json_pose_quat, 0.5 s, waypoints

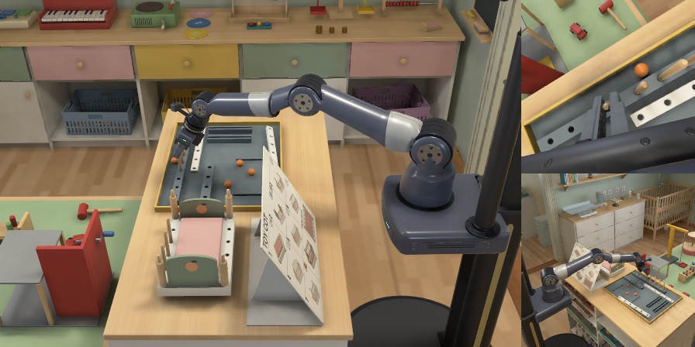R 803 -275 99, 48 -13 -87, -28 -96 0, 9. Base. Camera 509 1391 1196, 1 -81 -58, -100 0 -2
{"arm": {"position": [0.803, -0.275, 0.099], "rotation": [0.034, 0.957, -0.135, 0.254], "gripper": 0.009}, "base": [0.000, 0.000, 0.000]}

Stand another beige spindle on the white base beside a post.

{"arm": {"position": [0.800, -0.221, 0.186], "rotation": [0.028, 0.959, -0.115, 0.257], "gripper": 0.000}}
